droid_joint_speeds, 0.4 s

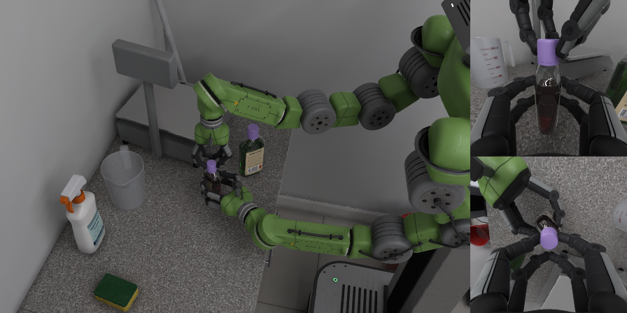R joints -25 51 30 37 105 165 118, 616 53 144, 0 0 -100, 98 20 0, 22, tips 15 -18 145, 18 20 146, -18 5 146, -18 -4 146. L joints 5 -38 78 51 93 -52 21, 611 70 75, 77 -63 -12, -63 -77 -1, 31, tips 19 22 145, 18 -25 146, -18 -25 146, -18 22 145. Torso joints 702. Camera 368 967 1178, 13 -67 -73, -98 -22 2

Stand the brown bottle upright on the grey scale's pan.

[0.00, -0.01, 0.02, -0.03, 0.09, -0.10, -0.04, 0.87, -0.008, -0.082, 0.045, 0.000, 0.115, 0.076, 0.000, 0.110, 0.096, 0.000, -0.111, 0.097, 0.00, 0.02, -0.04, 0.02, 0.00, 0.00, 0.00, 0.87, 0.000, 0.000, 0.000, 0.000, 0.000, 0.000, 0.000, 0.000, 0.000, 0.000, 0.000, 0.000, 0.005]
